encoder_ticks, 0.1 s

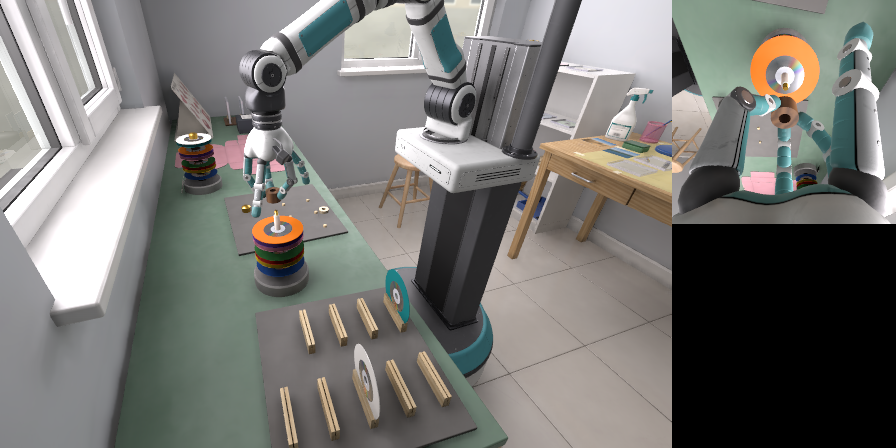R joints -16 30 90 0 60 65, 620 164 247, 0 0 -100, 66 -75 0, 27, tips 0 -20 146, 95 -31 143, 13 18 146, -13 18 146, -89 -29 145. Torso joints 650. Base. Camera 720 864 606, -29 -79 -54, -94 33 2
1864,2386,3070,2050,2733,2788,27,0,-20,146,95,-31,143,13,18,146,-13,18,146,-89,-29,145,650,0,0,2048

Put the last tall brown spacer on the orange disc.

1864,2386,3070,2050,2733,2788,12,0,-11,141,99,-32,140,6,10,141,-6,10,141,-89,-29,145,650,0,0,2048
